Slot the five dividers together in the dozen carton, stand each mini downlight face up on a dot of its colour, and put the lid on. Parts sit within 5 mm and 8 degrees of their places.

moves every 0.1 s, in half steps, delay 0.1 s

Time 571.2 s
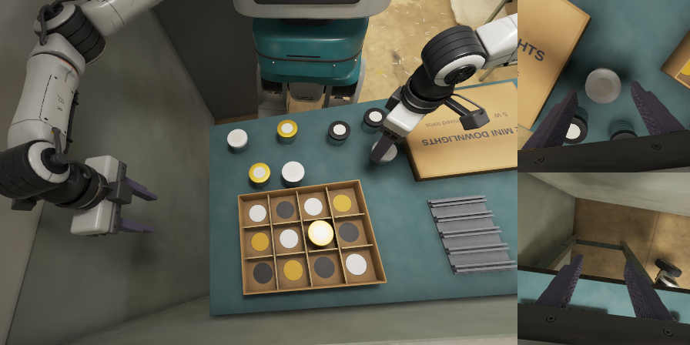C566 R416625279500600500491500600063e398566352 L555639319500600500430500429080e627551328

L522430478
L526414474e523482536
L530406471e519480534
L528412474e512484526
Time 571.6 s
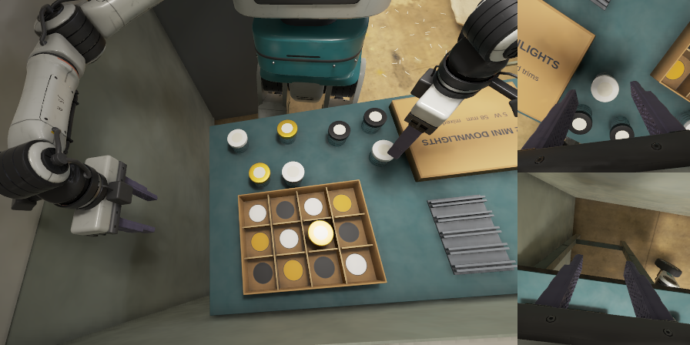C566 R416625279500600500491500600063e398566352 L561622314500600500430500429080e632548335

L524426478
L518444482
L512464488
L506482494
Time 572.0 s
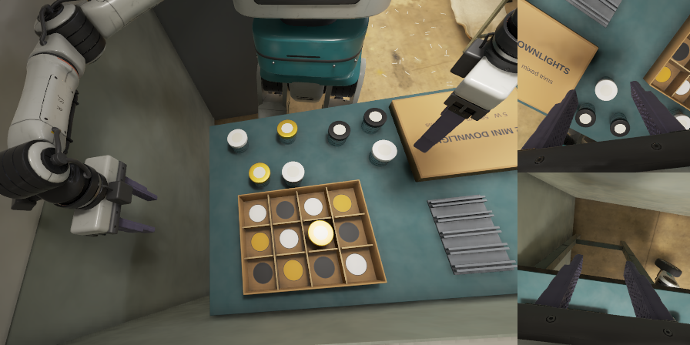C566 R416625279500600500491500600063e398566352 L565607310500600500430500429080e634546339

hold
L500500500
hold
L498504500
L494516506
